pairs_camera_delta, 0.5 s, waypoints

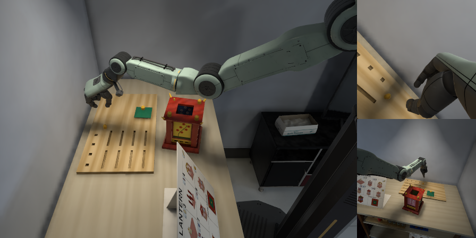R -343 -63 1099, -4 53 85, -100 5 -8, 18, tips 20 30 148, 20 82 150, 8 52 89, -13 48 80. Base. Camera 846, 3 -75 -66

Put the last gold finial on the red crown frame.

position x=-2 y=+64 z=+59 rotation rx=+0.2 ry=-0.4 rz=+0.5 grip=+1 thumb thumb_x=-1 thumb_y=+0 thumb_z=+0 index index_x=-1 index_y=+0 index_z=-1 middle middle_x=+0 middle_y=+0 middle_z=+0 ring ring_x=+0 ring_y=+0 ring_z=+0 | base forward=+0 left=+0 turn_left=+0.0
